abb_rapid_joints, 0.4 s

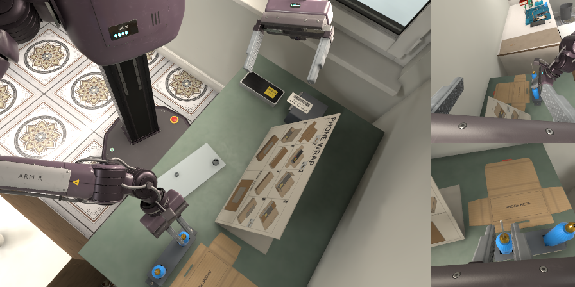R joints 63 51 -92 108 -25 -43 -80, 559 -120 165, 67 19 -72, 28 -96 1, 21. L joints 46 74 -2 136 -64 13 -99, 440 141 567, 58 -69 -42, -81 -43 -41, 110. Torso joints 801. Base. Camera 635 -167 974, -29 30 -91, 53 84 10
T_ROB_R: MoveAbsJ [63.5,50.8,-92.5,108.2,-24.7,-42.8,-79.8], vmax, fine, tool0;
T_ROB_R: g_MoveTo 21.1;
T_ROB_L: MoveAbsJ [46.1,73.9,-2.0,136.1,-63.7,13.2,-99.0], vmax, fine, tool0;
T_ROB_L: g_MoveTo 110.0;
Set_torso [800.8];
Set_base [0.0,0.0,0.0];

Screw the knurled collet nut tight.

T_ROB_R: MoveAbsJ [71.6,47.5,-90.7,98.0,-46.2,-17.1,-91.1], vmax, fine, tool0;
T_ROB_L: MoveAbsJ [45.9,74.0,-1.9,136.1,-63.6,13.3,-99.1], vmax, fine, tool0;
